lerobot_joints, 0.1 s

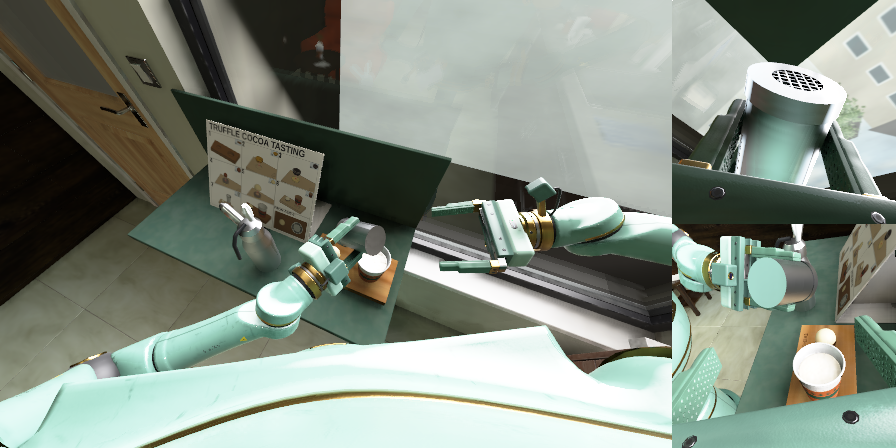R joints 61 94 -93 128 -28 42 -120, 297 -230 300, 22 91 -34, 97 -23 1, 110. L joints 19 27 -71 120 -40 -31 21, 341 -80 260, 64 -77 1, 40 34 85, 59. Torso joints 494. Base. Head -6 55. Camera 96 -8 661, 57 -6 -82, -10 -99 0
{"right_j1.pos": 61.4, "right_j2.pos": 94.1, "right_j3.pos": -92.6, "right_j4.pos": 127.6, "right_j5.pos": -27.8, "right_j6.pos": 41.5, "right_j7.pos": -119.9, "right_grip.pos": 100, "left_j1.pos": 18.9, "left_j2.pos": 26.6, "left_j3.pos": -71.4, "left_j4.pos": 120.1, "left_j5.pos": -40.0, "left_j6.pos": -31.4, "left_j7.pos": 20.6, "left_grip.pos": 53, "t1.pos": 494.0, "forward.pos": 0.0, "left.pos": 0.0, "turn_left.pos": 0.0, "pan.pos": -6.0, "tilt.pos": 55.1}

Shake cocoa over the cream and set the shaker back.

{"right_j1.pos": 61.4, "right_j2.pos": 94.1, "right_j3.pos": -92.7, "right_j4.pos": 127.7, "right_j5.pos": -27.8, "right_j6.pos": 41.5, "right_j7.pos": -119.9, "right_grip.pos": 100, "left_j1.pos": 18.6, "left_j2.pos": 24.1, "left_j3.pos": -68.5, "left_j4.pos": 120.9, "left_j5.pos": -30.8, "left_j6.pos": -30.0, "left_j7.pos": 26.1, "left_grip.pos": 42, "t1.pos": 494.0, "forward.pos": 0.1, "left.pos": -0.2, "turn_left.pos": 0.0, "pan.pos": -6.0, "tilt.pos": 55.0}
